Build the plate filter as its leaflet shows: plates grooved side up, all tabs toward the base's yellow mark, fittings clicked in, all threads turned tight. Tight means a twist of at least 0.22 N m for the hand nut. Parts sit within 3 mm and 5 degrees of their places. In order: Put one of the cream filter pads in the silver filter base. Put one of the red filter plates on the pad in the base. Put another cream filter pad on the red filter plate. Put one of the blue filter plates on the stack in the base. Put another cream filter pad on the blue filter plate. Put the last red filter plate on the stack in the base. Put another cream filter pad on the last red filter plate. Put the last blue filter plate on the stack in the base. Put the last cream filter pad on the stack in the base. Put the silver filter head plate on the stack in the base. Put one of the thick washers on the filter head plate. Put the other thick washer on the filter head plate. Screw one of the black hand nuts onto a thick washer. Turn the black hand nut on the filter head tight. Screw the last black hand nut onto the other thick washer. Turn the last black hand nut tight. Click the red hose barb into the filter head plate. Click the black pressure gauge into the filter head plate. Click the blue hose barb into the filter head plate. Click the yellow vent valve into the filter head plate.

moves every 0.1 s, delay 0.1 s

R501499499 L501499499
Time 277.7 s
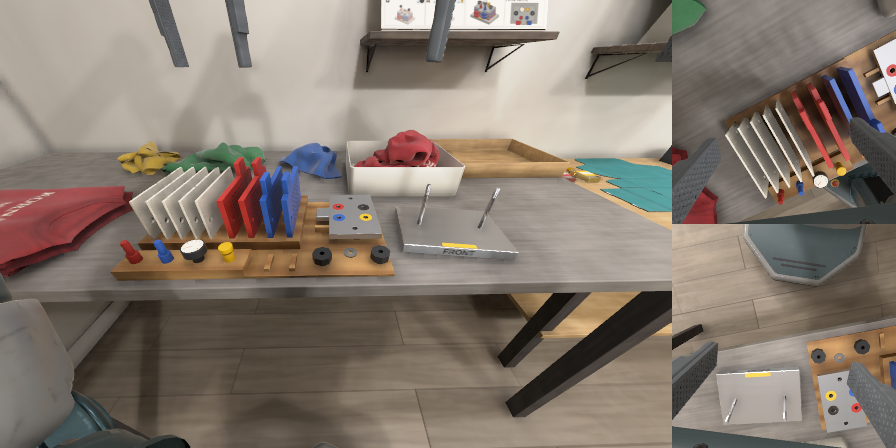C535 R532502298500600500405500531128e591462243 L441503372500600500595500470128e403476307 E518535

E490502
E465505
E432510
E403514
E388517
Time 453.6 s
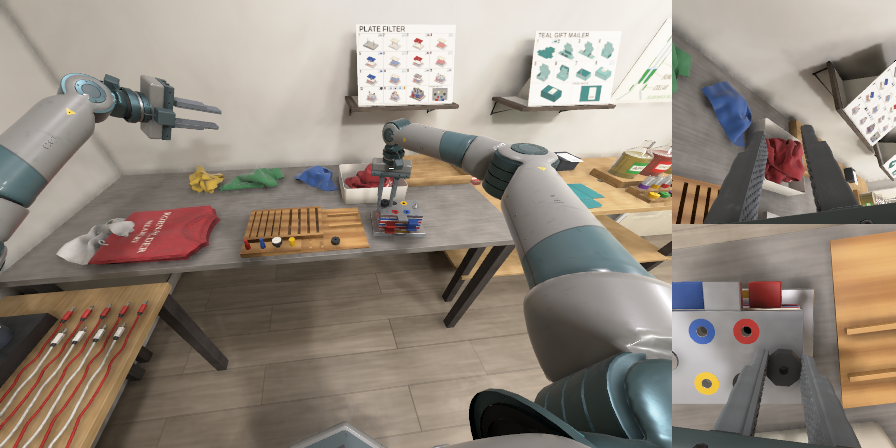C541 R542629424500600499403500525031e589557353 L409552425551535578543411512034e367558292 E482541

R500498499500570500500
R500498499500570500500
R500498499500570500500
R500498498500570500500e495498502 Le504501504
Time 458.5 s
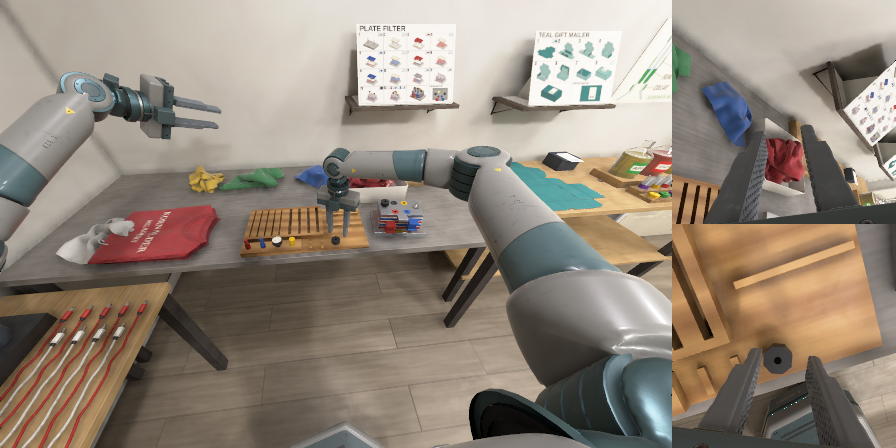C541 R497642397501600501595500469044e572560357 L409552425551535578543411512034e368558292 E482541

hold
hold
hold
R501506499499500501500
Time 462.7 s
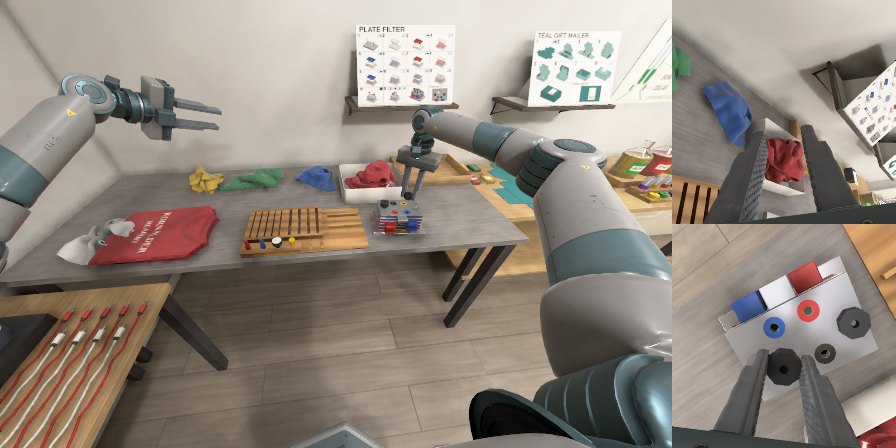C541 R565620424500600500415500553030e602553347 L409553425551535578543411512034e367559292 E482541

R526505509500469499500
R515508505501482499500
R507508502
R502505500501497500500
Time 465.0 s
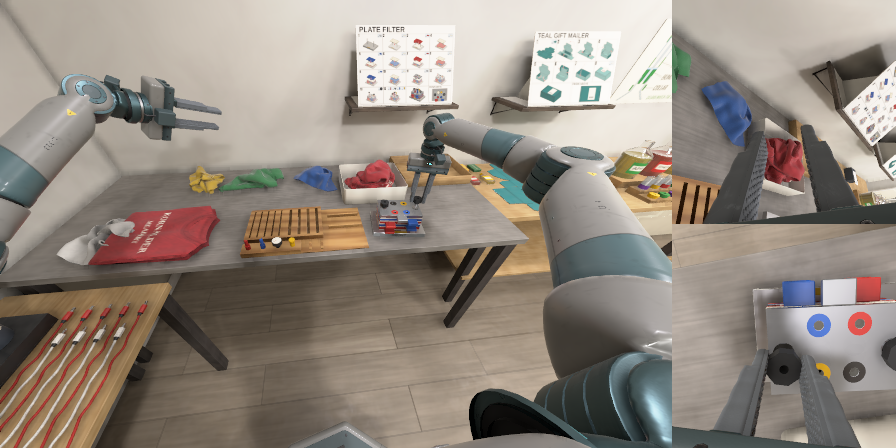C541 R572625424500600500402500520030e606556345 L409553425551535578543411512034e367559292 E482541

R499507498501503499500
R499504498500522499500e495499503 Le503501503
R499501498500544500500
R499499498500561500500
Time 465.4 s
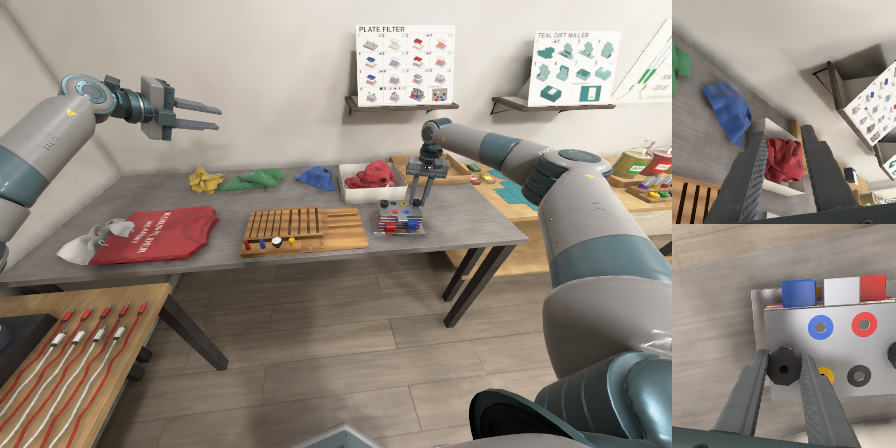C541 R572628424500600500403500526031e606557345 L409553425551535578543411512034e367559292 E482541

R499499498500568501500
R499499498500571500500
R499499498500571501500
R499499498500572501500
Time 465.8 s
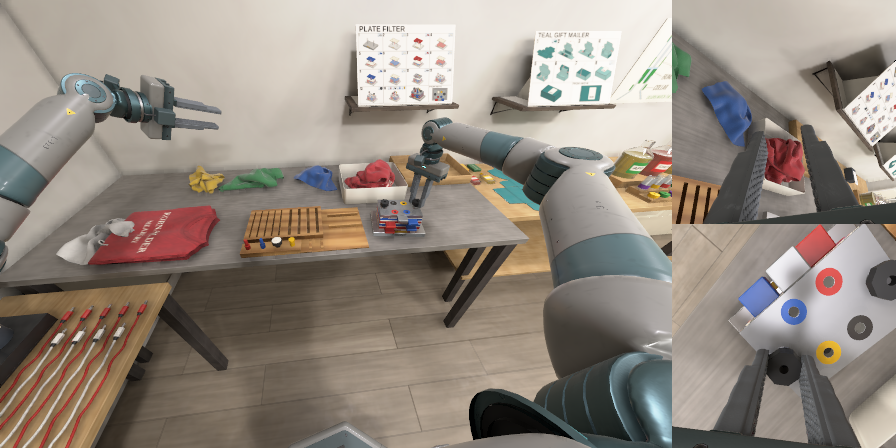C541 R572628424500600500444500583030e606556345 L409552425551535578543411512034e367558292 E482541

R499499498500572501500
R499499498500572501500e494499503
R499499498500572501500
R499500498500571501500
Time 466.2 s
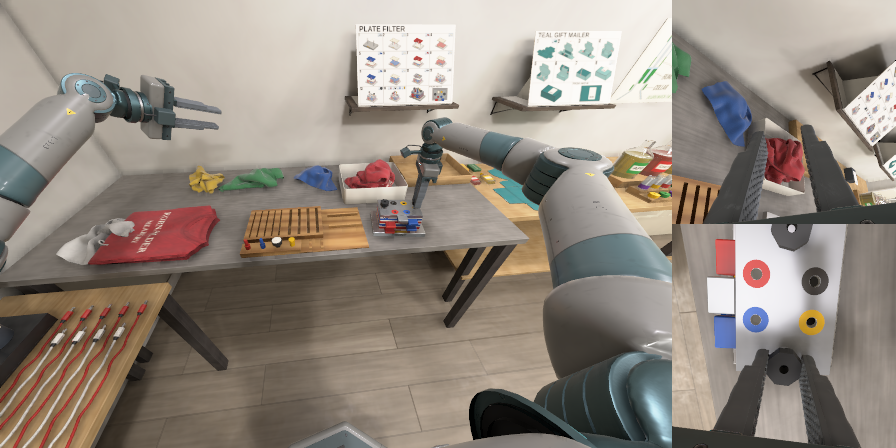C541 R572628424500600500521500598030e606556345 L409552425551535578543411512034e367558292 E482541

R499500498500571501500
R499499498500571501500
R499499498500572501500
R499499498500572500500
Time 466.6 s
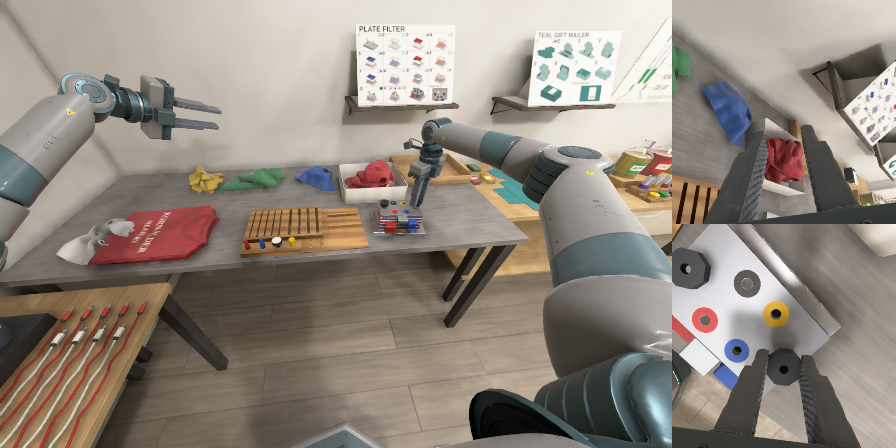C541 R572628424500600500585500553030e605555345 L409552425551535578543411512034e367558292 E482541

R499499498500572500500e495499502
R499499498500572500500
R499499498500572500500
R499499498500572500500
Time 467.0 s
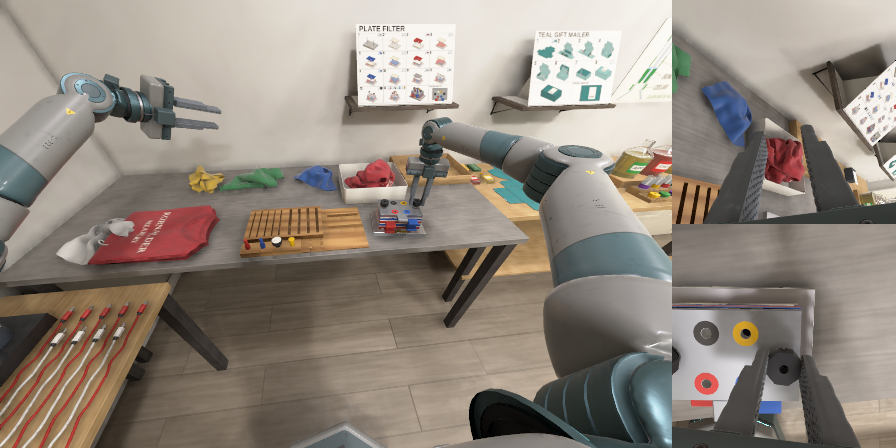C541 R572628424500600500597500475030e605555345 L409552425551535578543411512034e367558292 E482541

R499499498500571500500
R499499498500571500500
R499499498500571500500e496497501
R499499498500572500500
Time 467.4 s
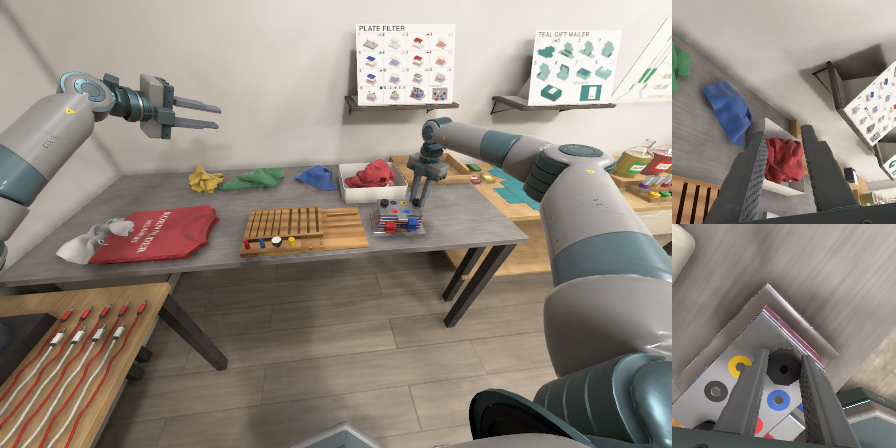C541 R572628424500600500550500413030e605554345 L409552425551535578543411512034e367558292 E482541

R499499498500572500500
R499499498500572500500
R499499498500568500500
R499499498500549500500
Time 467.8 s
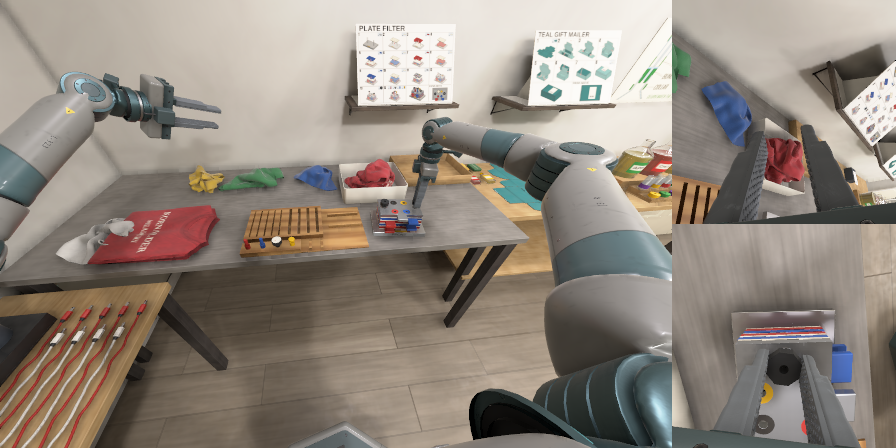C541 R572628424500600500472500404030e605553345 L409552425551535578543411512034e367558292 E482541

R499499498500528500500
hold
hold
hold
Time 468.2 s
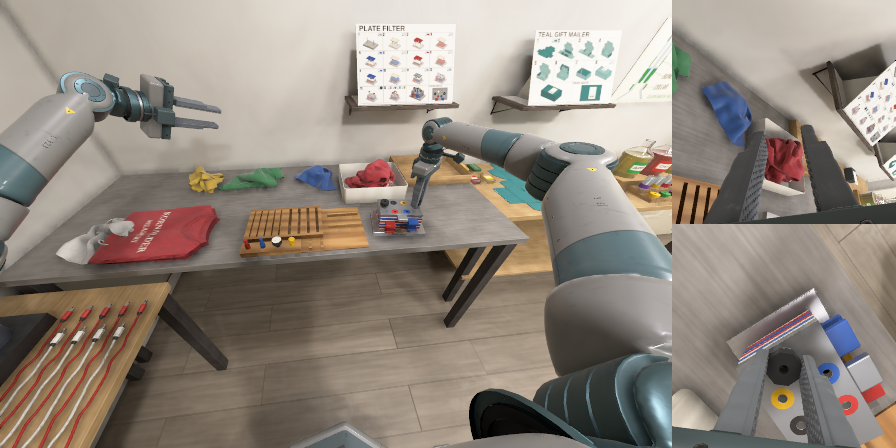C541 R572628424500600500434500425030e605553345 L409552425551535578543411512034e367558292 E482541

hold
R499499498500499500511
hold
hold
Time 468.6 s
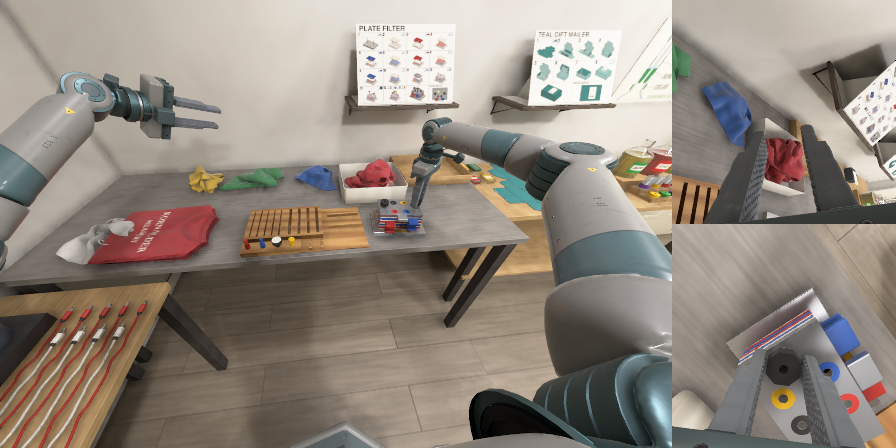C541 R572628424500600500433500425041e605553345 L409552425551535578543411512034e367558292 E482541

R499499499
R499498499500488500500
R499498499500465500500
R499497499500444500500
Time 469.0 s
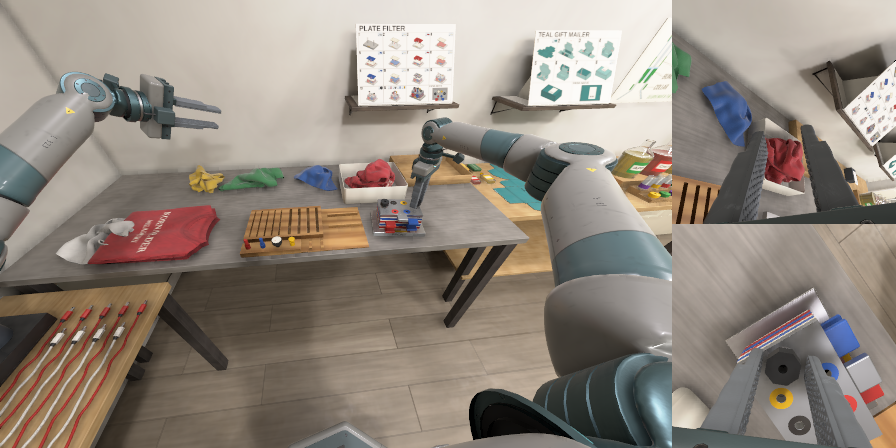C541 R572628424500600500439500421041e605553345 L409552425551535578543411512034e367558292 E482541

R500498499501431500500
R500498499501427500500
R500498498501425500500e497501502
R499498498500425500500
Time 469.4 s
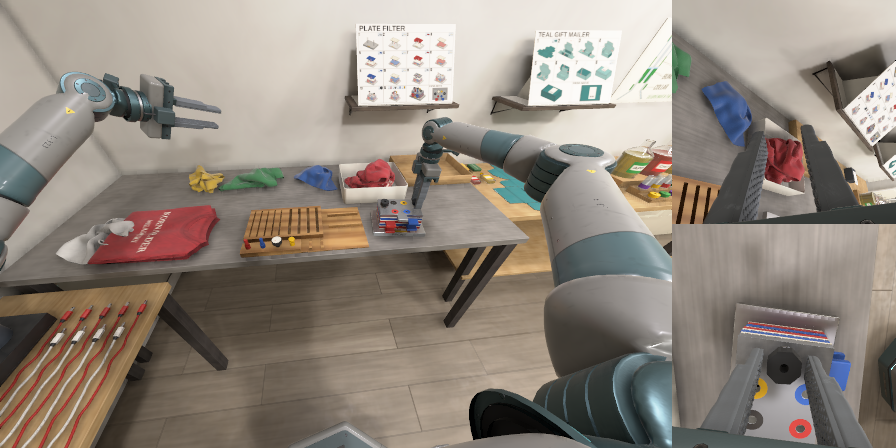C541 R572628424500600500508500400041e606554345 L409552425551535578543411512034e367558292 E482541

R499498498500425500500
R499498499501425500500
R500499499501425500500
R500499499501425500500
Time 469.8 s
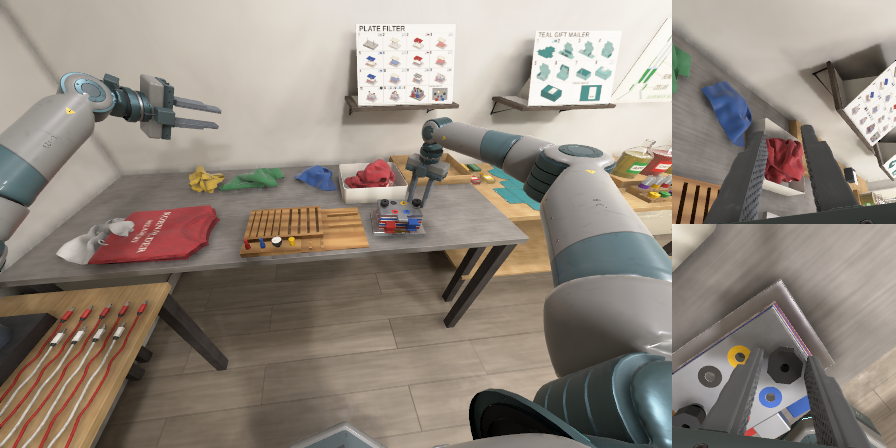C541 R572628424500600500580500440041e605554345 L409552425551535578543411512034e367558292 E482541

R500499498500425500500e495501502
R499498498500425500500
R499498498500425500500
R499498499501425500500
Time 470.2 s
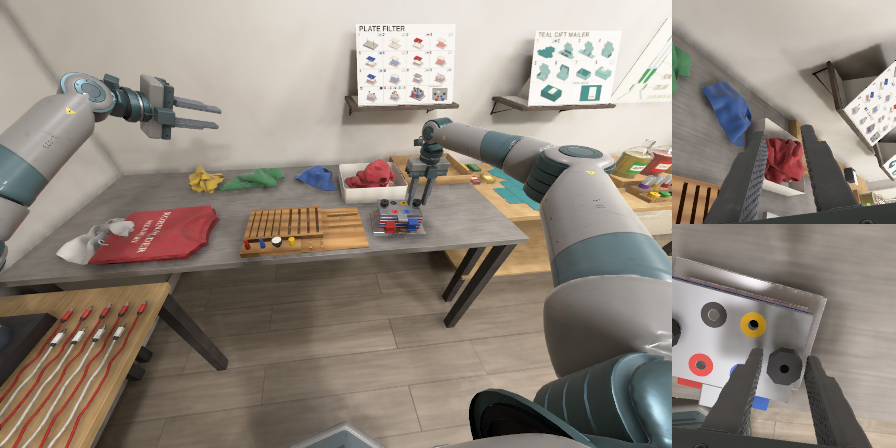C541 R572628424500600500598500520041e605555345 L409552425551535578543411512034e367558292 E482541

R500499499501425500500
R500499498501425500500
R500499498500425500500
R499498498500424499500e494500503
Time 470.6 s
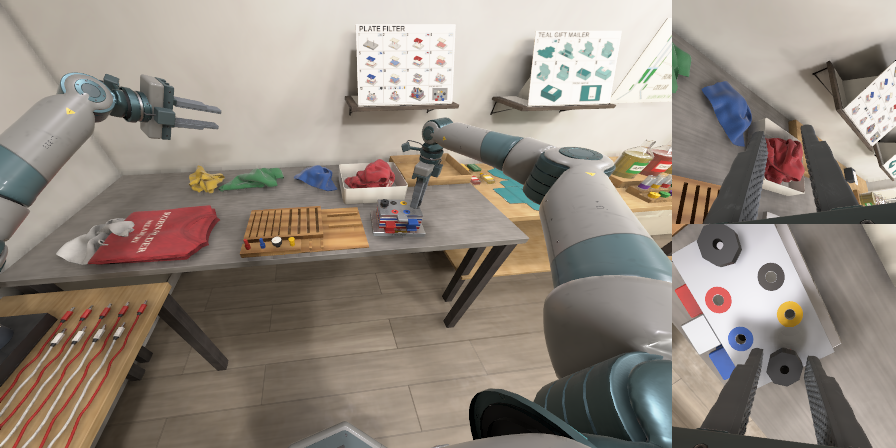C541 R572628424500600500550500587041e606556345 L409552425551535578543411512034e367558292 E482541

R499498499500424500500
R499498499500425500500
R499499499500425500500
R500499499501425500500
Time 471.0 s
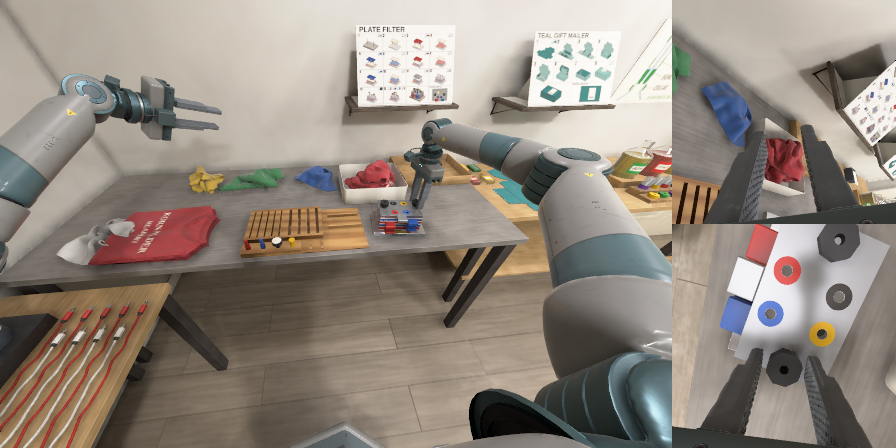C541 R572629424500600499468500595041e605556345 L409553425551535578543411512034e367558292 E482541

R500499498501425500500
R500498498500425500500
R499498498500425499500e494499503 Le504501504
R499498499500437499500
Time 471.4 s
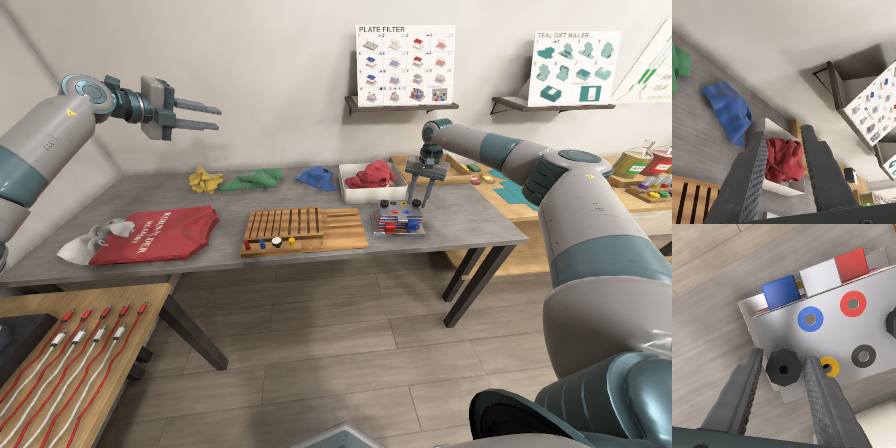C541 R572629424500600500408500539041e606557345 L409553425551535578543411512034e367559292 E482541

R499498499500460500500
R499499499500481500478
hold
hold
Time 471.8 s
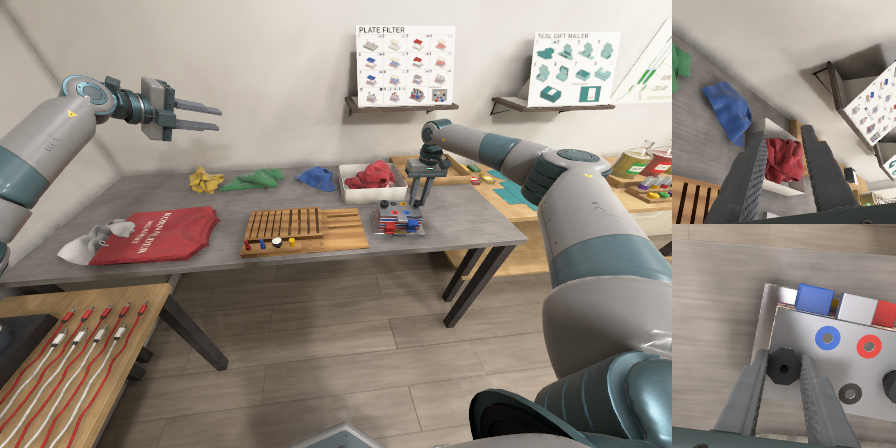C541 R572629424500600500400500495030e605557345 L409553425551535578543411512034e367559292 E482541

R499499498
R499499498500513500500
R499499498500535500500
R499499498500556500500
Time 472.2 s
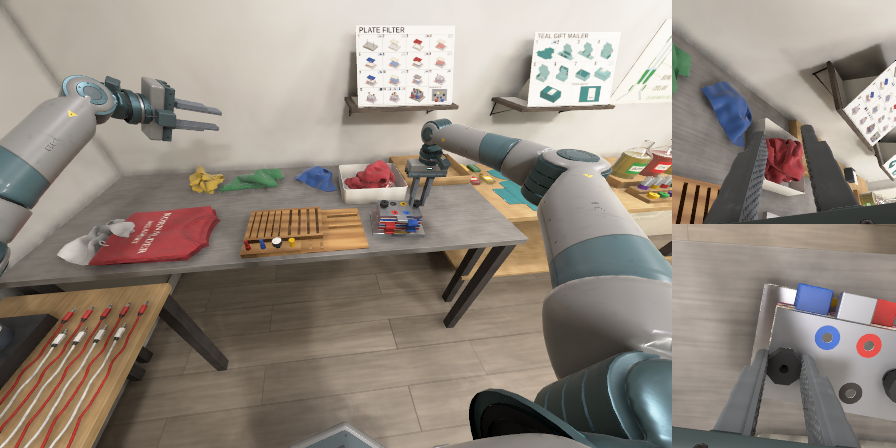C541 R572629424500600500400500500030e605557345 L409553425551535578543411512034e367559292 E482541

R499499498500569500500
R499499498500573500500
R499499498500575500500e495499503 Le503501503
R499499498500575500500
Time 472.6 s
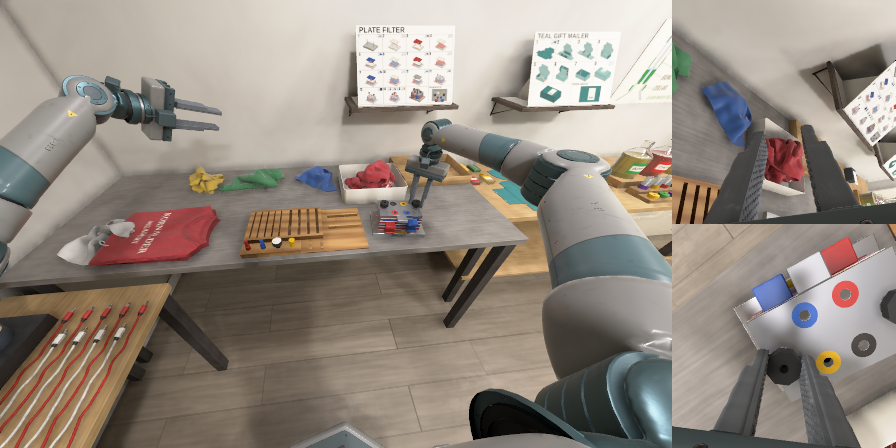C541 R572629424500600500427500568030e605557345 L409553425551535578543411512034e367559292 E482541

R499499498500575500500
R499499498500575500500
R499499498500575500500
R499499498500576500500
